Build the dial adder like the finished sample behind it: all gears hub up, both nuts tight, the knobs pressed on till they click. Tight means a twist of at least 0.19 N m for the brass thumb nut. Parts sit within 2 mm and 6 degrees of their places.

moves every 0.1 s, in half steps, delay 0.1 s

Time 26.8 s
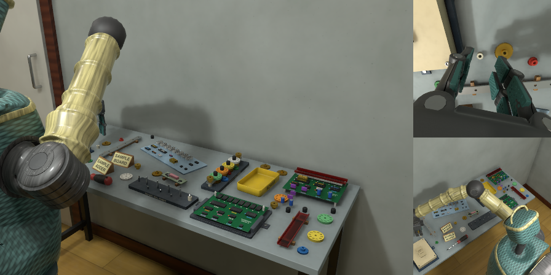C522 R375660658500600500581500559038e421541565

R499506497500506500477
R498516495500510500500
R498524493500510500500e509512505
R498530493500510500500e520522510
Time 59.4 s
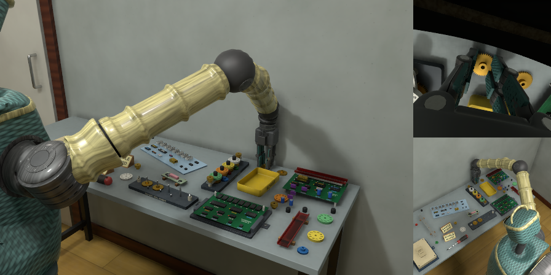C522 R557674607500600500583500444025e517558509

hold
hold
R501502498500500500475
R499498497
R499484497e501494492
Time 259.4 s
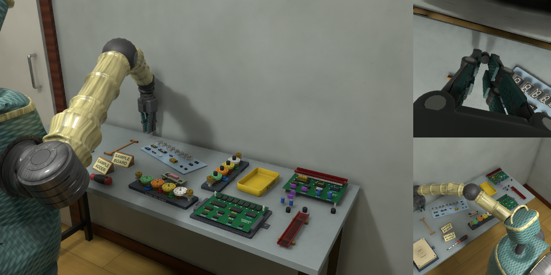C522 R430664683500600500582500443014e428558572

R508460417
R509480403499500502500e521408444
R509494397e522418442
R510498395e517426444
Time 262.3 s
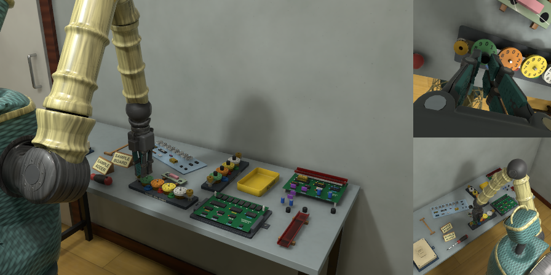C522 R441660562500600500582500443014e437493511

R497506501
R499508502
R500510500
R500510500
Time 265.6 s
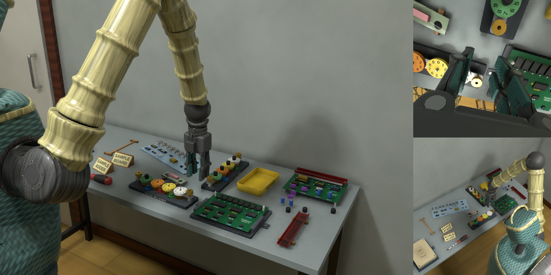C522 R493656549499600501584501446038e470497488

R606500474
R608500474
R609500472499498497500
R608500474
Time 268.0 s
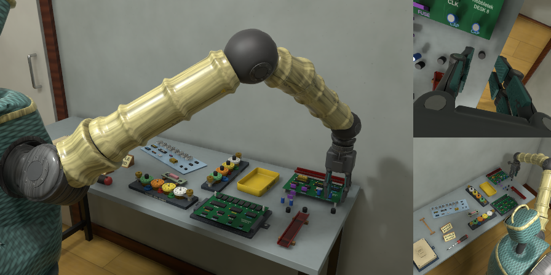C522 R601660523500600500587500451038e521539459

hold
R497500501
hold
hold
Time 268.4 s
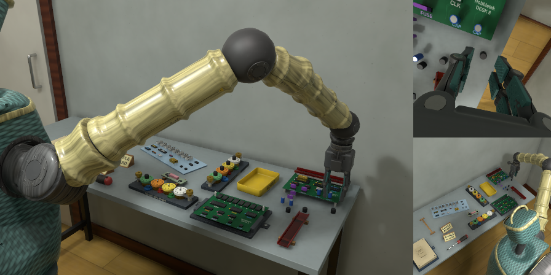C522 R601659523500600500587500451038e521539459

hold
hold
R496504500500500500489
R497514501
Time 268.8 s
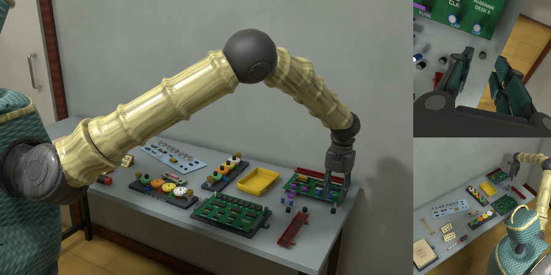C522 R601660523500600500587500451038e521539459

R500524500
R501530498
R498532499
R497528501
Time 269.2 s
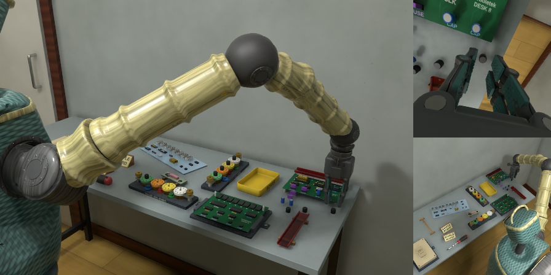C522 R601666523499600500587501451027e522542460

R497528501
R498530499e510518502
R498522499e509514499
R498512499e504508500
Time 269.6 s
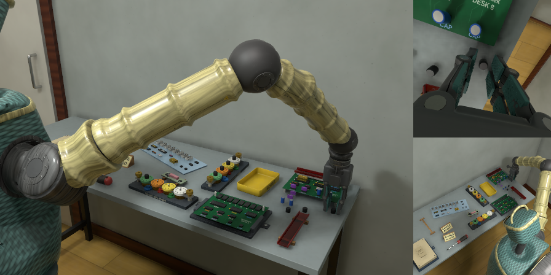C522 R601672523499600500587501451027e524545461

R498506499e502504501
Re500502500
hold
hold
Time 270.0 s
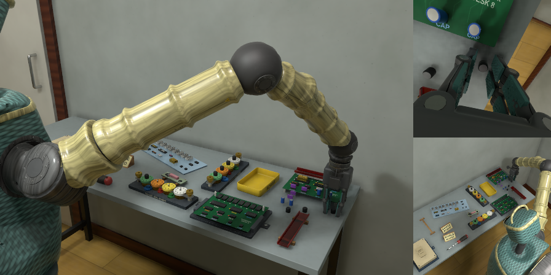C522 R601674523500600500587501451027e525546461

hold
hold
R500498500
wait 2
R500498500500500500480
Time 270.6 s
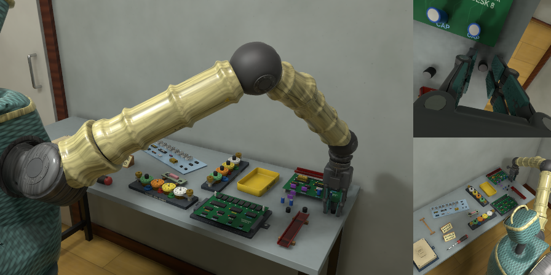C522 R601674523500600500587501451027e525546461

R500496500
R500482500
R500462500
R498442499
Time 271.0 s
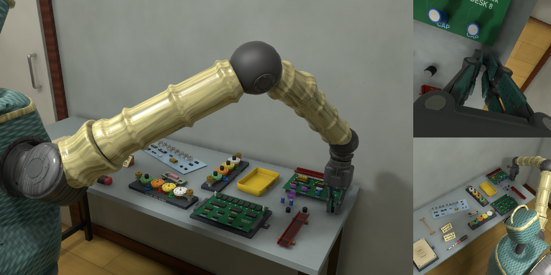C522 R602671523499600500587501451011e525546461

R491432501498500499495
R465434508
R434444516500502500500e467444485
R409464519e464444489
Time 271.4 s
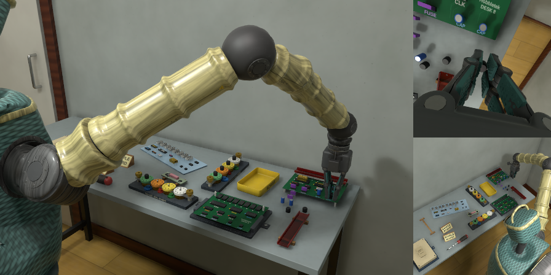C522 R597658524500600500587500451011e520537459

R395482523e461448500
R391494523e462452509
R393498524499502502500e463456512
R393500522e463458514
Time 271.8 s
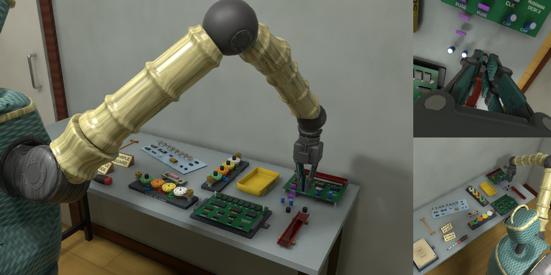C522 R574655528501600500587499450010e510524459

R394502520499502502500e459458517
R393502522499502502500
R392498526502502501500
R391498523502502501500
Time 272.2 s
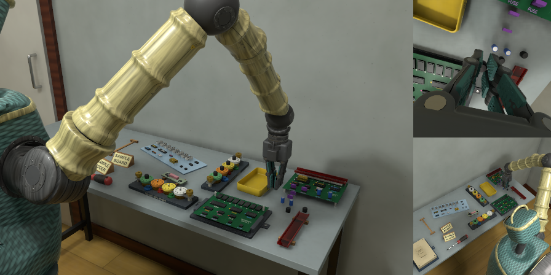C522 R551655533501600500586499448010e501514464

R391498523499502502500
R393498524499502502500e455468530
R393500524499502502500
R391498523
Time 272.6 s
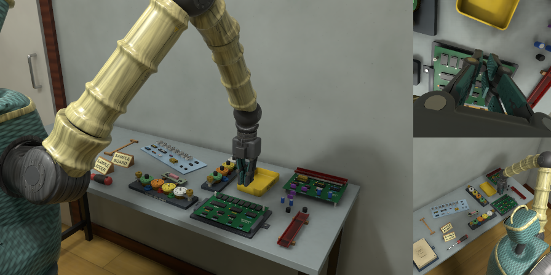C522 R527655538501600500585499447010e490505471

R391498523501502503500
R391498523
R393500522500502500500
R393500524500502500500e445478537
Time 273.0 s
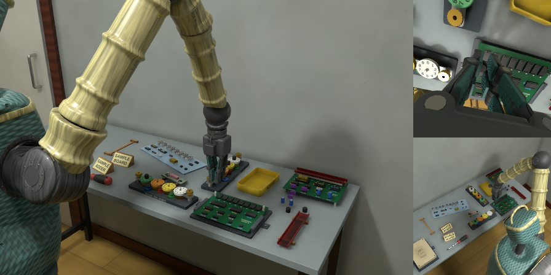C522 R504655542501600500584499446010e477498480

R390500525501502503500e449482532
R391500523e446482535
R393502522501502503500e444484536
R404506522e450490537
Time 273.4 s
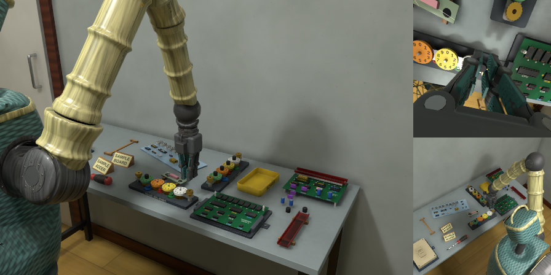C522 R480655547501600500583499444010e463493489

R420510519e461496535
R448514513e481502529
R474516507e494506521
R490510505e503506510
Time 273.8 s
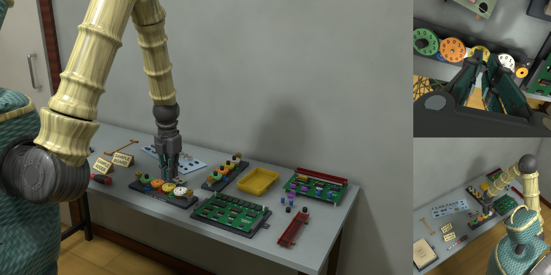C522 R465658550500600500583499444010e453492498

R497504501500502500500e504502501
Re503500499
hold
hold
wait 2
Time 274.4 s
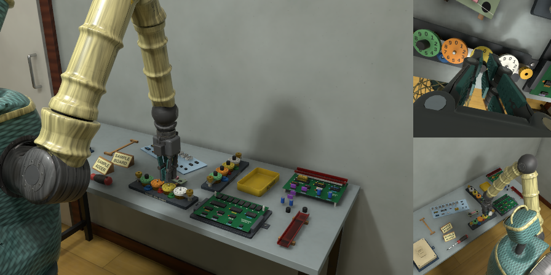C522 R465659550500600500582500443010e453493499

R502500501
hold
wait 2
R497500501
R496502500
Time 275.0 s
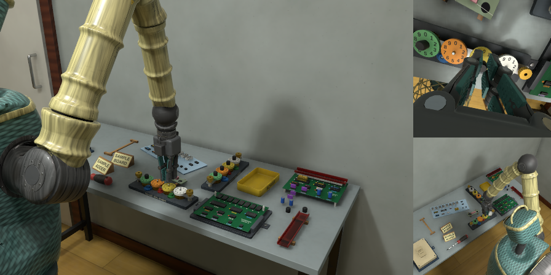C522 R465659550500600500582500443010e454493499

R496504499
R498506499
R500510500
R500510500
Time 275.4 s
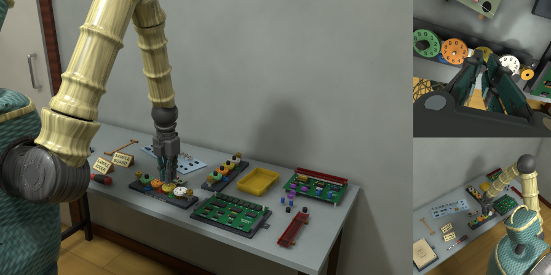C522 R464660550500600500582500443010e453493500

R500510500
R500510500
R500510500
R500510500
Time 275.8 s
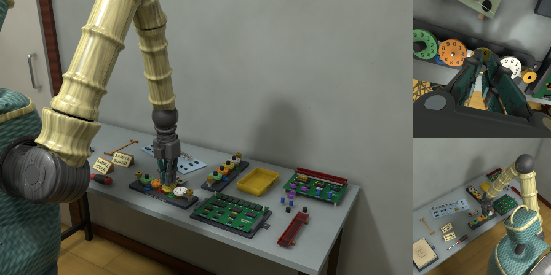C522 R465662550500600500582500443010e454495503

R498510499
R498510499
R500510500
R500512500
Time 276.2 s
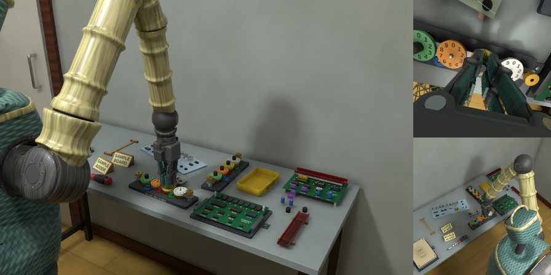C522 R464664550500600500582500443010e454495504

R500516500
R500522500
R500524500
R500500500
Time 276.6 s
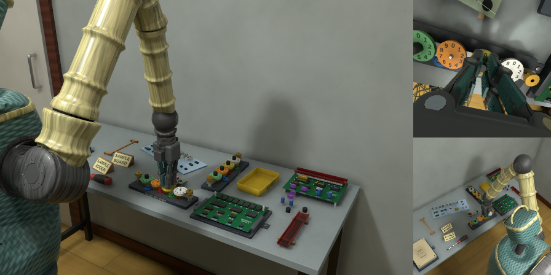C522 R464664550500600500582500443010e454496505

hold
hold
hold
hold
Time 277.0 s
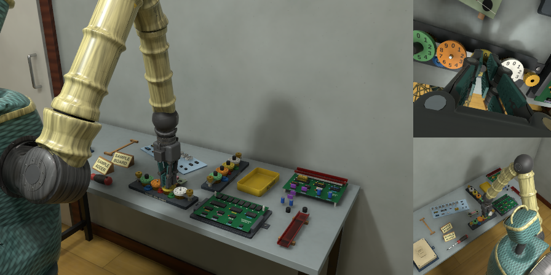C522 R464664550500600500582500443010e454496505

hold
R500500500500500500510
R500500500500500500508
hold
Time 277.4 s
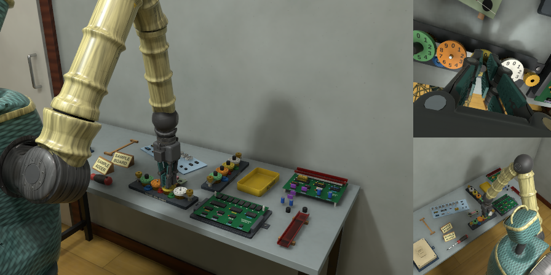C522 R464664550500600500582500443012e454496505

hold
hold
R498486499
R501472498500500500519
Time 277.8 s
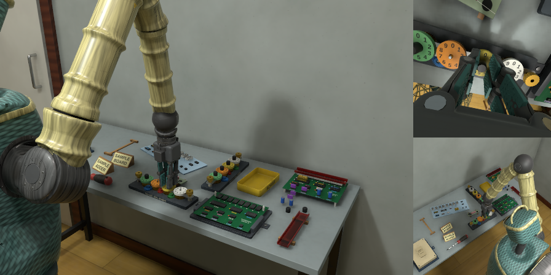C522 R465664550500600500582500443019e454496505

R522464491
R553464484
R579478476
R596490472
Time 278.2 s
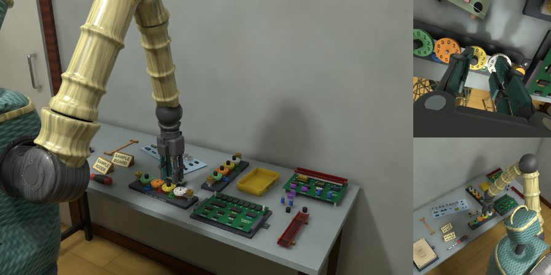C522 R470657549500600500582500443038e457493495

R603498470
R604500468
R604500468e560518454
R604500468e558520453
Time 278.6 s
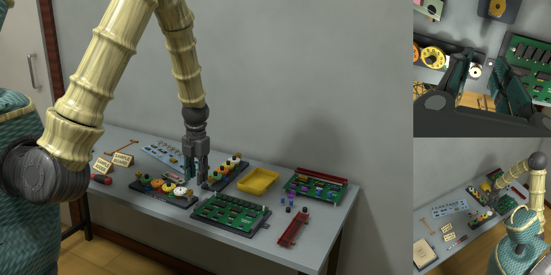C522 R492656542499600500582501443038e470495484

R604500468e552522458
R606500469e547524460
R606500469e547526460
R603500470e546526462
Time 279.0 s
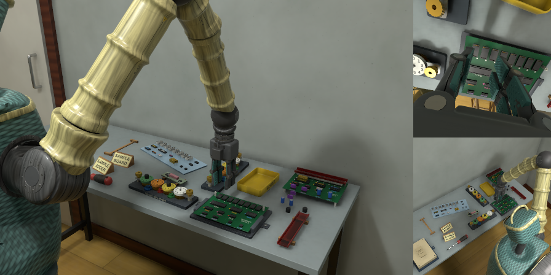C522 R515656535499600500582501443038e483501473

R603500470e544528463
R606500469499500497500e543530465
R604500468e542532467
R601502470e541534471
